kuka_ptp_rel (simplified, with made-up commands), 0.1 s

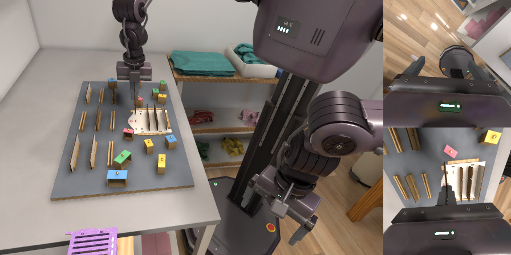R joints 75 89 -98 115 -69 -10 60, 336 -404 110, 0 0 -100, -82 57 0, 2. L joints 82 46 -103 110 -75 -11 153, 407 177 111, 0 0 -100, 0 -100 0, 110. Torso joints 805. Base. Camera 771 192 564, -63 -47 -62, -67 73 14

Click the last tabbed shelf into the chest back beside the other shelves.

R: PTP_REL {A1 -0.81, A2 -1.21, A3 -0.44, A4 0.17, A5 0.93, A6 -0.94, A7 1.14}
R: GRIP(0.0)
